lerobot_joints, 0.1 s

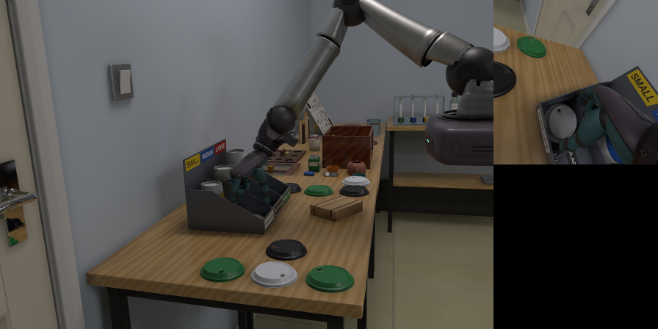R joints 20 60 29 96 -133 -5 81, 591 107 65, 0 0 -100, 73 69 0, 61, tips 15 -5 124, 15 98 125, 6 43 74, -10 40 66, -21 39 60. Torso joints 762. Base. Camera 229 1168 427, 31 -92 -22, -95 -31 -5
{"j1.pos": 19.5, "j2.pos": 59.6, "j3.pos": 29.1, "j4.pos": 96.0, "j5.pos": -132.7, "j6.pos": -5.2, "j7.pos": 80.7, "grip.pos": 63, "thumb_x.pos": 14.9, "thumb_y.pos": -5.2, "thumb_z.pos": 124.2, "index_x.pos": 14.8, "index_y.pos": 98.0, "index_z.pos": 125.2, "middle_x.pos": 6.1, "middle_y.pos": 43.4, "middle_z.pos": 74.2, "ring_x.pos": -9.6, "ring_y.pos": 40.0, "ring_z.pos": 66.0, "little_x.pos": -21.1, "little_y.pos": 38.8, "little_z.pos": 59.9, "t1.pos": 762.1, "forward.pos": 0.0, "left.pos": 0.0, "turn_left.pos": 0.0}

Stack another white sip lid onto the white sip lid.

{"j1.pos": 15.0, "j2.pos": 49.7, "j3.pos": 24.3, "j4.pos": 98.7, "j5.pos": -133.7, "j6.pos": -10.8, "j7.pos": 89.1, "grip.pos": 63, "thumb_x.pos": 14.9, "thumb_y.pos": -5.6, "thumb_z.pos": 124.2, "index_x.pos": 14.8, "index_y.pos": 98.0, "index_z.pos": 125.2, "middle_x.pos": 6.1, "middle_y.pos": 43.4, "middle_z.pos": 74.4, "ring_x.pos": -9.7, "ring_y.pos": 40.0, "ring_z.pos": 65.2, "little_x.pos": -21.2, "little_y.pos": 39.1, "little_z.pos": 59.5, "t1.pos": 761.3, "forward.pos": -0.1, "left.pos": 0.0, "turn_left.pos": 0.0}
